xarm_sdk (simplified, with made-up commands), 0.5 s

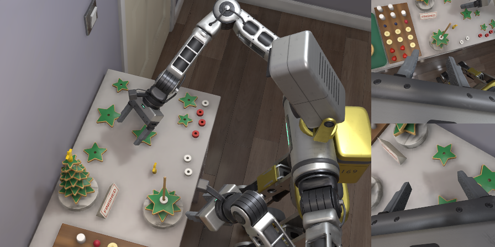R 575 -118 106, 55 38 -74, 57 -82 0, 93. L 375 258 359, 43 -38 -82, -66 -75 0, 55. Base. Camera 483 806 1564, -5 -55 -84, -100 0 6
right.set_servo_cartesian([574.6, -117.8, 106.4, -179.8, -41.9, 34.3])
right.set_gripper_position(719)
left.set_servo_cartesian([375.3, 258.0, 358.5, 179.9, -35.2, -41.3])
left.set_gripper_position(427)
base.move(0.0, 0.0, 0.0)

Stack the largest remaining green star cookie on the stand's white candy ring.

right.set_servo_cartesian([632.8, -203.3, 84.2, -179.9, -42.3, 19.4])
left.set_servo_cartesian([375.2, 258.2, 358.2, 179.9, -35.2, -41.3])
base.move(-0.1, 0.0, 0.0)
